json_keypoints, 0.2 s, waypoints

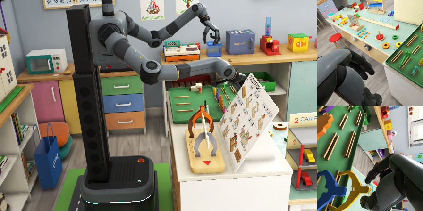R 752 -269 111, 55 -17 -82, 35 93 5, 14, tips 17 25 123, 25 68 125, 6 44 75, -13 40 66. L 633 275 255, -22 -24 -95, -92 36 12, 42, tips 17 -17 124, 26 -76 125, 6 -76 124, -13 -40 66. Base. Camera 344 -1961 814, -2 92 -40, 100 0 -6
{"right": {"points": [685.5, -248.8, 208.5, 746.0, -284.7, 109.7, 758.1, -252.6, 111.4], "thumb": [16.7, 24.8, 123.3], "index": [25.4, 67.6, 124.7], "middle": [5.6, 43.8, 74.9], "ring": [-13.1, 40.3, 66.5]}, "left": {"points": [658.9, 303.6, 368.3, 604.2, 285.9, 258.5, 661.9, 263.3, 251.1], "thumb": [17.0, -17.4, 123.7], "index": [26.2, -76.2, 125.0], "middle": [5.6, -76.3, 124.5], "ring": [-13.1, -40.4, 66.2]}, "base": [0.0, 0.0, 0.000]}

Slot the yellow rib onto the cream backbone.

{"right": {"points": [685.5, -248.5, 204.6, 746.7, -282.4, 106.0, 757.3, -254.5, 107.5], "thumb": [16.8, 28.3, 123.3], "index": [25.4, 63.7, 124.7], "middle": [5.6, 43.9, 74.1], "ring": [-13.3, 40.0, 66.0]}, "left": {"points": [658.8, 303.8, 368.3, 604.2, 286.0, 258.4, 661.7, 263.5, 251.1], "thumb": [16.9, -17.0, 123.7], "index": [26.7, -76.2, 125.0], "middle": [5.6, -76.8, 124.4], "ring": [-13.2, -40.4, 66.3]}}
